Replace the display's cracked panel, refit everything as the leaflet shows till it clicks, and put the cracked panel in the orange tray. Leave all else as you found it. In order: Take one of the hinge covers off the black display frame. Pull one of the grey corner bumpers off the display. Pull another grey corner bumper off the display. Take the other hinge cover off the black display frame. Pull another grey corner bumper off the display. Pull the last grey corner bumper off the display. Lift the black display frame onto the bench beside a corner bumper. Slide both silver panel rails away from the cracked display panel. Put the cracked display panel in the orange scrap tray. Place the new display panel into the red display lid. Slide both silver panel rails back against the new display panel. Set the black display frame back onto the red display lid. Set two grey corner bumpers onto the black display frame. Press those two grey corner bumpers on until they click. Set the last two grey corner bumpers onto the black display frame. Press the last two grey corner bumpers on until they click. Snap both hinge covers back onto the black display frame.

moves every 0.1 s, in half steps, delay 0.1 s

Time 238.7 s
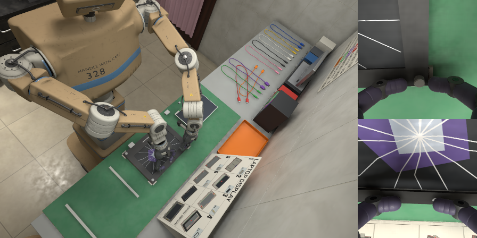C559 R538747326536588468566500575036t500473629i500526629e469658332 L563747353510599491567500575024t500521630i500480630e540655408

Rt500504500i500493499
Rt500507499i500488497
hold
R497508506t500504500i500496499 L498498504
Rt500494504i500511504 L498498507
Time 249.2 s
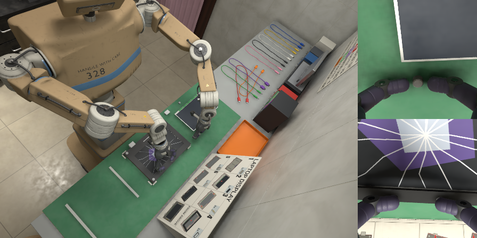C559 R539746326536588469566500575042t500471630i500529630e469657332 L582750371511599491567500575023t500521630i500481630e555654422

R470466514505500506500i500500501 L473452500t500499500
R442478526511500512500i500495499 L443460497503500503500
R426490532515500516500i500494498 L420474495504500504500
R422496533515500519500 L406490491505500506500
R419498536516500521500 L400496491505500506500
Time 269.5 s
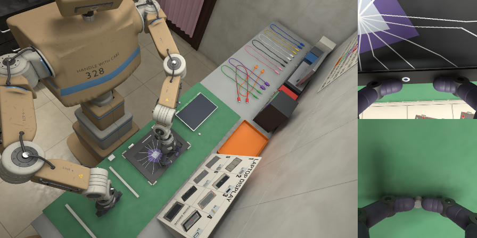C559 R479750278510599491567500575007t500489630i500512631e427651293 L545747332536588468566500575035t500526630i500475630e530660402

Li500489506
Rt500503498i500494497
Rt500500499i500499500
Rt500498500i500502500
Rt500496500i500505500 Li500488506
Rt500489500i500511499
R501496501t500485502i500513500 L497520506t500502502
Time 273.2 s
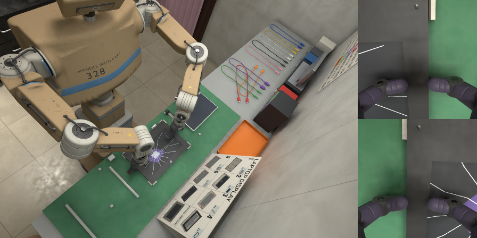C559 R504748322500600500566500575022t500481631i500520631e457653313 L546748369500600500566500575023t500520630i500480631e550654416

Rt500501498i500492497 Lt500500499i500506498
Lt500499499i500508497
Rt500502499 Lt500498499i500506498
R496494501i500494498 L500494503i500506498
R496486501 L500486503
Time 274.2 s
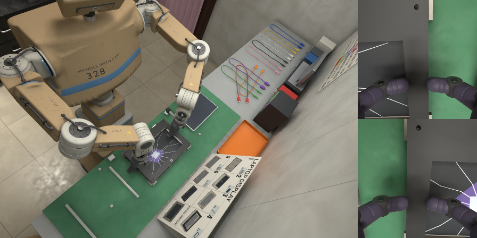C559 R504743322500600500566500575021t500481630i500518631e457650312 L546744369500600500566500575021t500519629i500482631e551651417

Ri500492496
hold
B500497500
B500489500
B500477500
L493496498 B501466501
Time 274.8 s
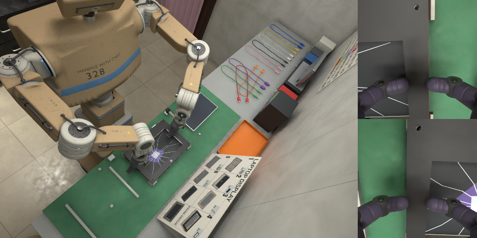C559 R503743321500600500566500575021t500481630i500518631e455650310 L545744368500600500566500575021t500519629i500482631e550651415

B501455501
B501446501
B501440501
B501438501
B501436501
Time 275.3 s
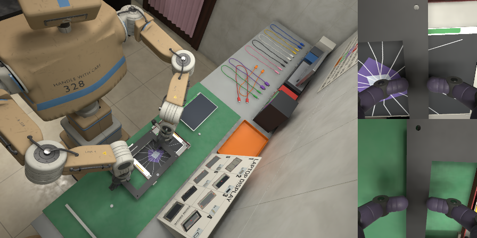C559 R486743302500600500566500575021t500481630i500518631e439650291 L528744348500600500566500575021t500519629i500482631e533651396

B501437501
B501440501
B501446501
B501456501
B501467501
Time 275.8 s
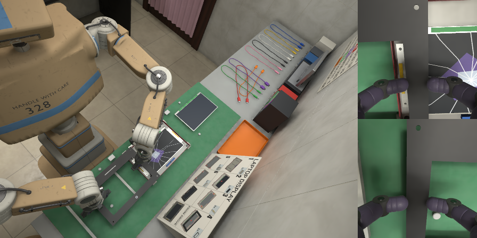C559 R465743277500600500566500575021t500481630i500518631e418650266 L506743323500600500566500575021t500519629i500482631e512651372

B501478500
hold
hold
Li500506497
hold
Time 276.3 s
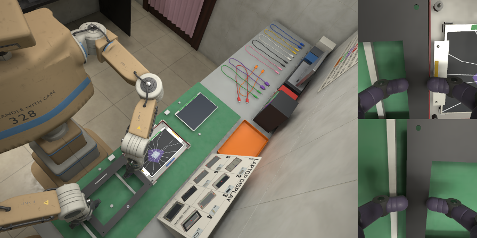C559 R459743270500600500566500576021t500481630i500518631e412650259 L500744316500600500566500575021t500519629i500482631e505651365

Lt500499500
hold
hold
hold
R477496483 L480496483
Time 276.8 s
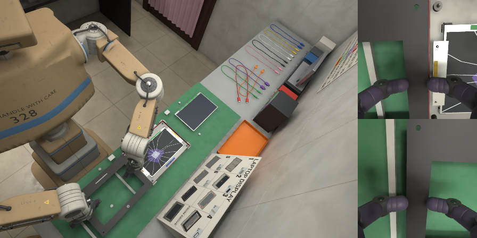C559 R459743270500600500566500576021t500481630i500518631e412650259 L500744316500600500566500575021t500519629i500482631e505651365

R455498465500502500500 L459498464500502500500
R449508459 L452508457
R458520465 L461518466
R475522482 L478522482
R492518497 L493518498
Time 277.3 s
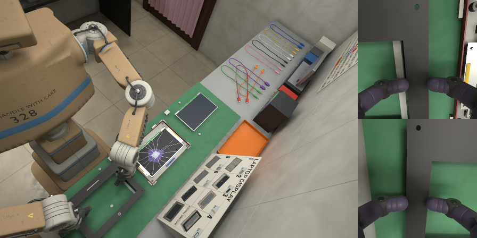C559 R450746262500600500566500575021t500481630i500518631e404651251 L492746308500600501566499575021t500519630i500482631e496654356

R500510503 L500510506
L501502504
hold
hold
R499498501t500502499i500494497 Li500504498
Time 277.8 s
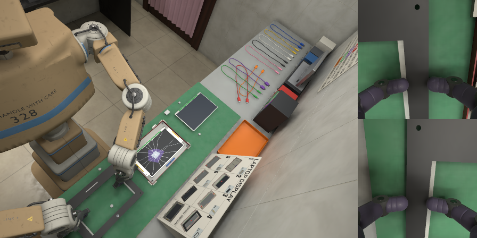C559 R449749261500600500566500575021t500481630i500518631e403653251 L491749307500600500566500575021t500520630i500482630e495656355

Rt500501500i500498499 L498500504t500499500i500502499
Rt500499500i500501500 Lt500501500i500499500
Rt500496500i500503500 L498498504t500504500i500497500
R497496503t500494500i500506500 L498496504t500506501i500494500
R498490504t500487502i500519504 L498492504t500514502i500481505
R500472503t500485510i500528516 L499474501t500515510i500468516
R500456503t500473516i500524514 L500456503500502500500t500527515i500474514
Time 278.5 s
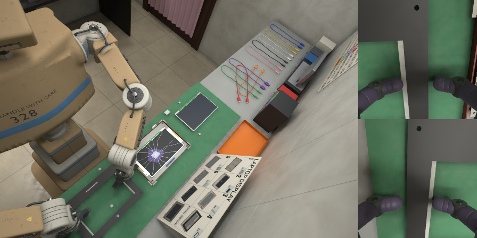C559 R449748261500600500566500575042t500471631i500529633e403652251 L491748307500600500566500575042t500530631i500471633e495656356

R500446506500490500500 L500446506500512500500t500521513i500485509e506460503
R502448509500478500500i500508503 L502450509500522500500i500494503e504452504
R508468512500462500500t500496501 L507468510500538500500e503462503
R512488513499448501500 L511488512500552500500
R515496513499440501500t500499499 L512496513500560500500
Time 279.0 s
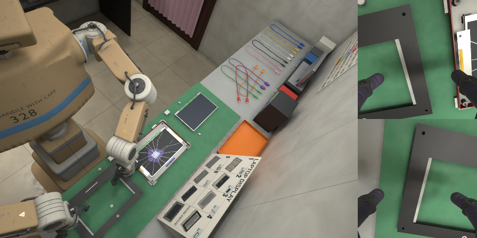C559 R451737262500600500549500587089t500447647i500553647e403645250 L492737308500600500581500558089t500553647i500447647e498645357

R515498513500438500500 L511498512500562500500
R512496513500440500500 L511498512500560500500
R511496515500442500500e519484518 L511496512500558500500
R512496513500442500500 L511496512500558500500
R513498515500440500500 L511498512500558500500
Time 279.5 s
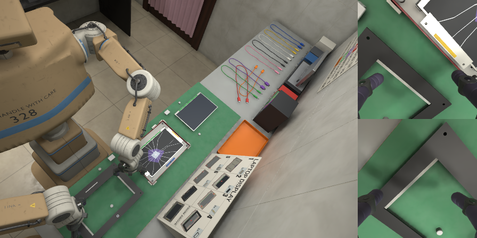C559 R455737266500600500493500600090t500447646i500553647e408641255 L496737311500600500600500504090t500553646i500447647e499642359

R513498515500440500500 L509498513500558500500
R512496513499442499500 L511496512500560500500
R512496513499442499500 L511496512500558500500
R511498512500444500500 L508498512500556500500
R509498510500454500500 L508498509500546500500
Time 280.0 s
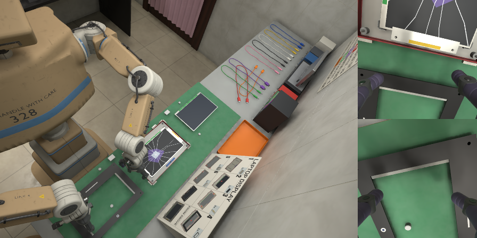C559 R459737269500600500440500580090t500447646i500553647e412639260 L499738313500600500587500450090t500553646i500447647e500638360

R505496509500468500500 L505496506500532500500e503504503
R503496506500482500500 L503498506500518500500
L498498504
hold
hold
hold
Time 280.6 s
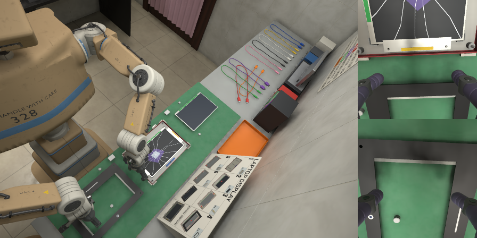C559 R460737270500600500425500566090t500447646i500553647e414638262 L500738314500600500575500433090t500553646i500447647e501637362

hold
B500502500
B500511500
B500523500
B500535500
B500545500
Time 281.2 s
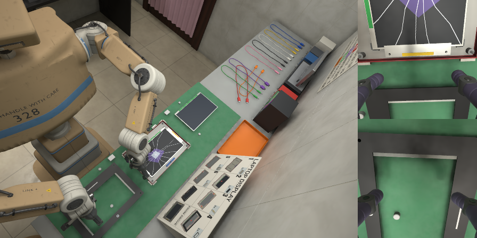C559 R463737273500600500425500567090t500447646i500553647e417638266 L503737317500600500575500434090t500553646i500447647e505637365

B500552500
B500559500
B500564500
B500563500
B500563500
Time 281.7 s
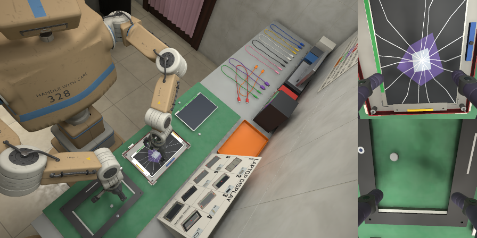C559 R483737296500600500425500567090t500447646i500553647e436638288 L523738340500600500575500434090t500553646i500447647e524637387

B500559500
B500551500
B500545500
B500533500
B500522500
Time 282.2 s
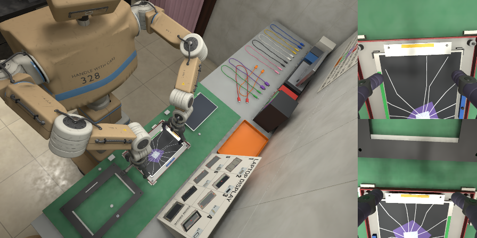C559 R503737319500600500425500567090t500447646i500553647e456638310 L543738363500600500575500434090t500553646i500447647e544637409

B499510500
hold
hold
hold
hold
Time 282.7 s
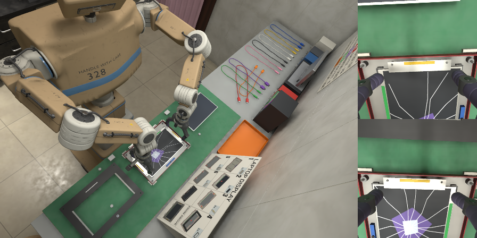C559 R506737322500600500425500567090t500447646i500553647e460638315 L546738367500600500575500434090t500553646i500447647e547637414

hold
hold
hold
R497510497 L497510500
R499524496 L496524498
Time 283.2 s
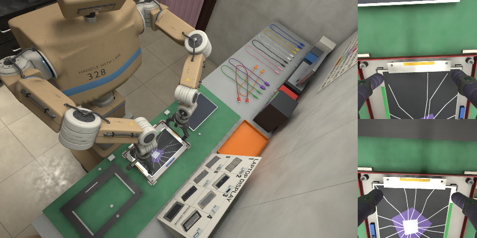C559 R506737323500600500425500567090t500447646i500553647e460638315 L546738367500600500575500434090t500553646i500447647e547637414

R499528499 L497528500
R499524501 L499524501
R497518503 L499516501e499524496
R497514503 L497512503e501524499
Le501516499
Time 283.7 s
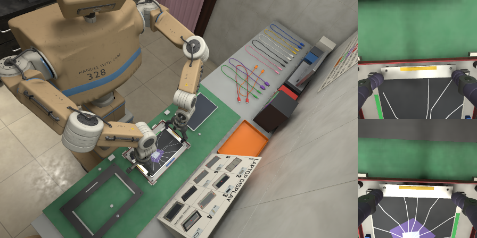C559 R506744322500600500425500567090t500447646i500553647e461643315 L546744366500600500575500433090t500554646i500447647e547643412

hold
hold
L497504503
Rt500506500i500495500 Lt500492500i500506500
hold
Ri500495500 Lt500493500
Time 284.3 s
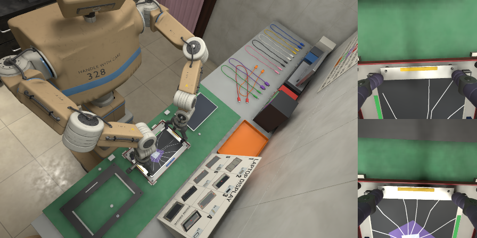C559 R506745322500600500425500567089t500447646i500553646e461644315 L546745366499600500575501434089t500553646i500447646e547644413

Ri500494500 Lt500496500i500506501
R496500501 Lt500498500i500507501
Ri500494500 Lt500498500
Rt500498500i500494500 Lt500502500
R499500501i500494499
